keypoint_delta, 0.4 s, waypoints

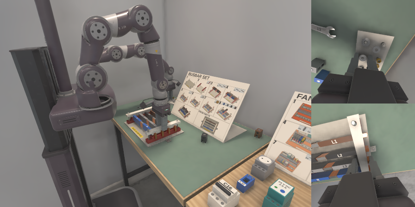R 7 429 743, 0 100 0, 52 0 -85, 36. L 79 470 1234, -1 100 0, 77 0 64, 28. Base. Camera 1361, -2 38 92, 100 6 0

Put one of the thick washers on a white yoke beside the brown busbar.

R507464460506500503493500496 L499500500480499482523499518 B500500500
